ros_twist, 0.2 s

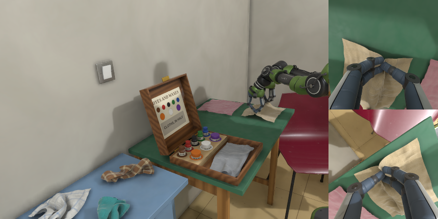R 583 -344 831, 0 0 -100, -89 46 0, 0, tips 0 -5 143, 12 6 145, -12 3 145. L 594 -145 831, 0 0 -100, 99 14 0, 0, tips 0 4 142, 12 -7 144, -12 -6 144. Base. Camera 185 1164 1357, 61 -71 -34, -78 -62 -10

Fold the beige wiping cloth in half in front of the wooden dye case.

right_twist: {linear: {x: 0.001, y: 0.003, z: 0.063}, angular: {x: 0.00, y: 0.00, z: -0.05}}
right_gripper: {position: 0.000}
right_thumb: {thumb_x: 0.000, thumb_y: 0.000, thumb_z: 0.000}
right_index: {index_x: 0.000, index_y: 0.000, index_z: 0.000}
right_middle: {middle_x: 0.000, middle_y: 0.000, middle_z: 0.000}
left_twist: {linear: {x: -0.005, y: 0.005, z: 0.062}, angular: {x: 0.00, y: 0.00, z: 0.00}}
left_gripper: {position: 0.000}
left_thumb: {thumb_x: 0.000, thumb_y: 0.000, thumb_z: 0.000}
left_index: {index_x: 0.000, index_y: 0.000, index_z: 0.000}
left_middle: {middle_x: 0.000, middle_y: 0.000, middle_z: 0.000}
cmd_vel: {linear: {x: 0.000, y: 0.000}, angular: {z: 0.00}}
